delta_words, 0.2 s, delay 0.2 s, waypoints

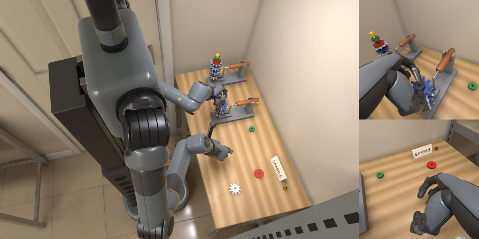R 166 1040 443, 6 82 58, 81 30 -51, 17, tips 17 23 108, 26 69 109, 6 44 75, -13 40 67. L 185 973 633, 34 92 -18, -35 -5 -94, 11, tips 17 -26 107, 26 -64 109, 6 -45 67, -13 -42 60. Base. Camera 1129, -1 87 49, 100 2 0

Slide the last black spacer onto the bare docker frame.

R down 1 tipaway 0 open 1t500500500i500500500m500500500r500500500 L right 0 open 8t500506501i501495500m500500506r500501505 B500500500
